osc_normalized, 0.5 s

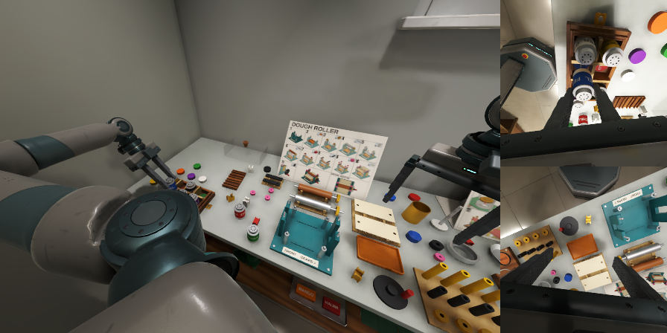R 575 33 266, 0 0 -100, 0 100 0, 128. L 120 695 116, 33 -34 -88, 71 70 -1, 43. Base. Head 55 38. Camera 103 74 607, 45 64 -62, 82 -58 0

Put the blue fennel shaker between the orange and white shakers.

[0.000, 0.000, 0.000, 0.000, 0.000, 0.000, -1.00, -0.004, 0.004, -0.049, 0.011, -0.006, -0.001, 0.49, 0.000, 0.000, 0.000, 0.000, 0.000]
